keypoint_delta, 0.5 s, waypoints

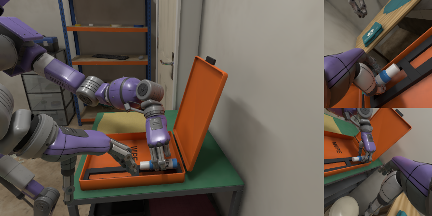R -114 286 301, 17 99 2, 78 -15 60, 96, tips 15 -12 123, 21 106 124, 4 106 125, -13 107 122. L 0 396 488, 19 98 -11, -11 13 99, 24, tips 16 -24 124, 24 -64 126, 6 -64 125, -10 -43 56. Base. Camera 448, 1 40 91, 100 -2 0

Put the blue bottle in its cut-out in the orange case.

R500499501r500500500 L500512500501499486499502515t502481495i499511497m500508497r500501500 B500500500
